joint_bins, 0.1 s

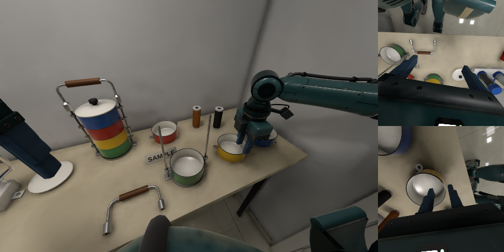R joints 110 64 -101 123 100 -91 -32, 372 -259 82, 0 -1 -100, -100 1 0, 34. L joints 149 56 -99 127 -39 102 -106, 241 198 263, 0 0 -100, 0 100 0, 110. Torso joints 259. Base. Camera 114 -17 400, 78 -16 -61, -20 -98 0

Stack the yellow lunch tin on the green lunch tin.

125 126 127 131 125 132 137 78 128 128 128 128 128 128 128 255 128 128 128 128
